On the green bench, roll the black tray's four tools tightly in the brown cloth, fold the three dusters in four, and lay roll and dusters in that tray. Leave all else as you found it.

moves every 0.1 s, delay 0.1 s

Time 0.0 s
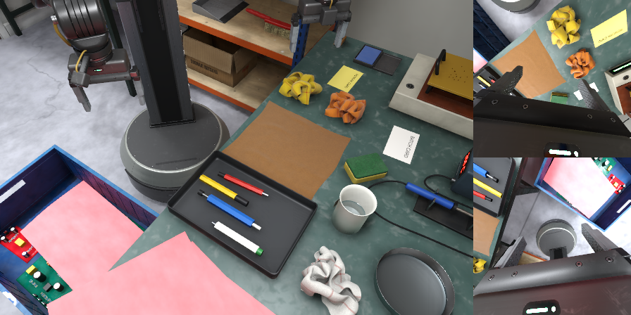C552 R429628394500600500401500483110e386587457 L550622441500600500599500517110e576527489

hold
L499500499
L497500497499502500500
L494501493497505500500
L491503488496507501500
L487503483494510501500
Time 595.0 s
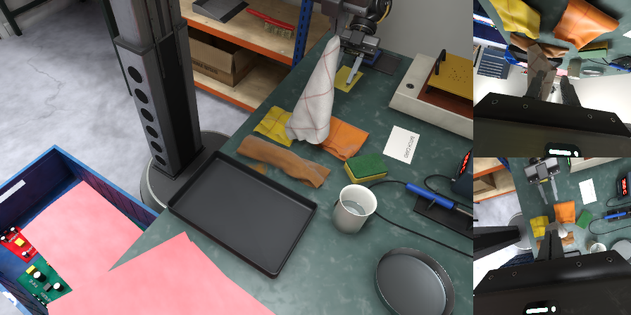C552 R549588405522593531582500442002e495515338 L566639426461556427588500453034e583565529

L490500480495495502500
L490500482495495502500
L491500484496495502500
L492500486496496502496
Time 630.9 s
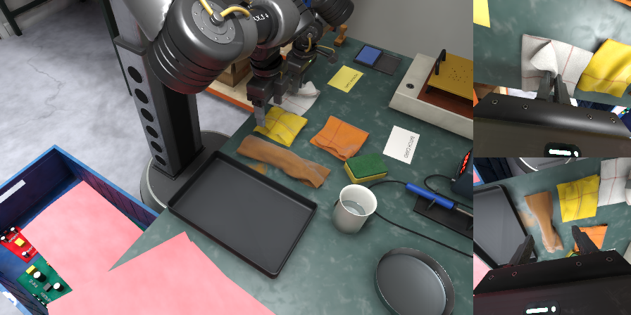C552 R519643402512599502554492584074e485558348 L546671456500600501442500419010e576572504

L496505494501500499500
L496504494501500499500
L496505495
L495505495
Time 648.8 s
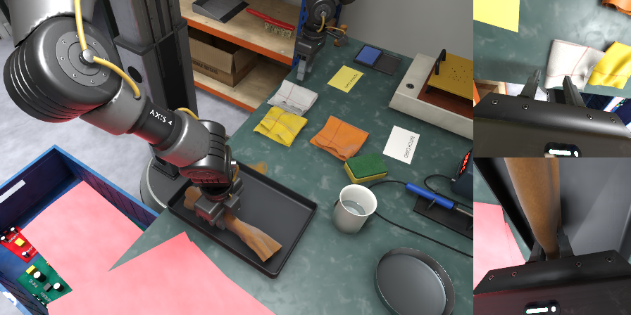C552 R491675344510599496560498580022e448557331 L553664466496600494442493419045e582567519

hold
hold
hold
hold
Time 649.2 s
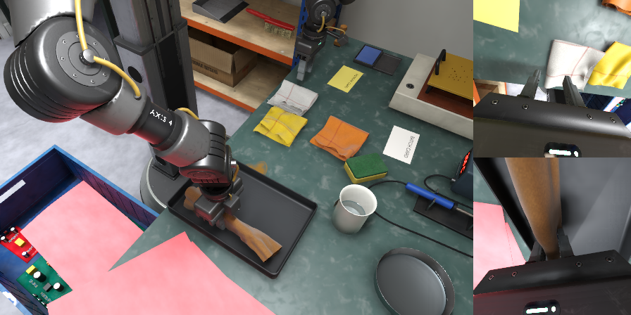C552 R491675344509599496560498580022e448557331 L553664466496600494442493419045e582567519

hold
hold
hold
hold
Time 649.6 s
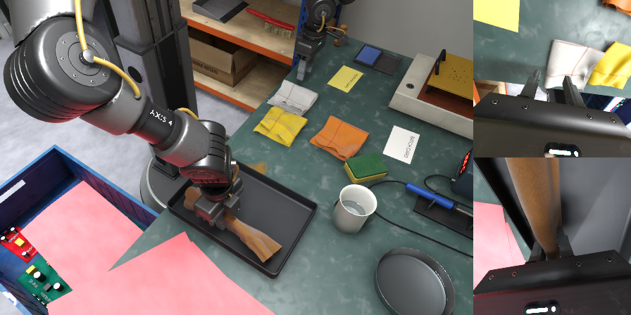C552 R491675343509599495561498580022e448557331 L553664466496600494442493419045e582567519

hold
hold
hold
hold
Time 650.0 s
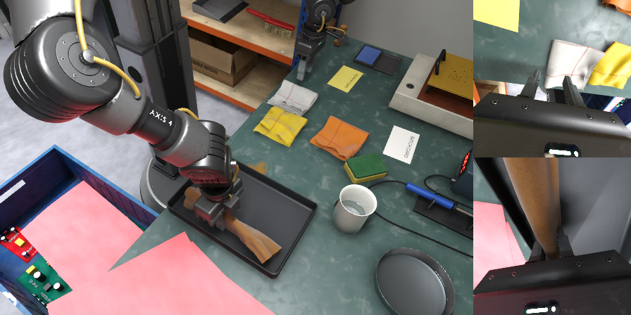C552 R491675343509599495561498580022e448557331 L553664466496600494442493419045e582567519

hold
hold
R496514497498500501500
hold
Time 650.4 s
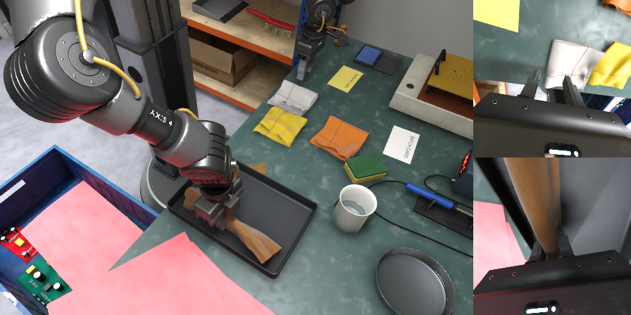C552 R491675343509599495561498580022e448557331 L553664466496600494442493419045e582567519

hold
hold
hold
hold
hold
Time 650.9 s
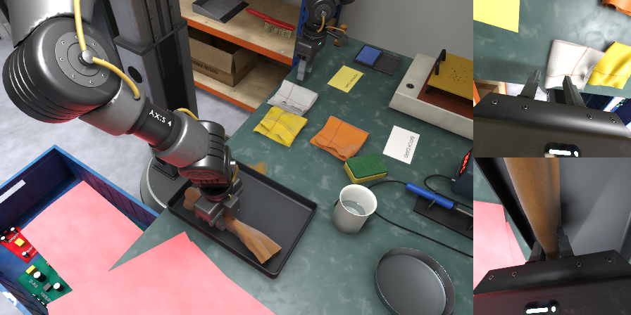C552 R491675343510599495560498580022e448557331 L553664466496600494442493419045e582567519

hold
hold
hold
hold
hold
